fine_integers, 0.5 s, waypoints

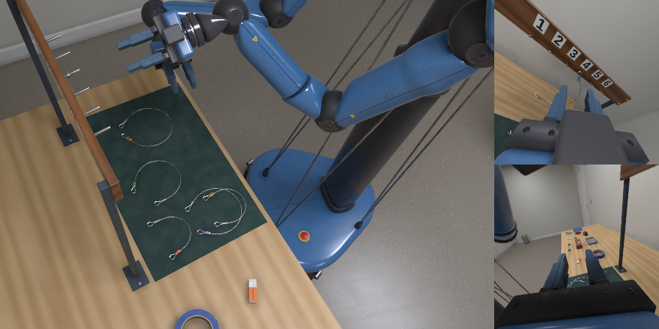R 522 -70 351, -10 99 -9, 99 10 0, 34. L 643 -28 515, 97 14 -20, 22 -83 52, 36. Base. Camera 671 603 1192, -24 -44 -87, -95 29 12
52231,-7043,35059,-11943,-13231,-10951,3440,64295,-2778,51482,21126,7675,17975,3594,0,0,0

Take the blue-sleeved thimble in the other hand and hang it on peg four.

done
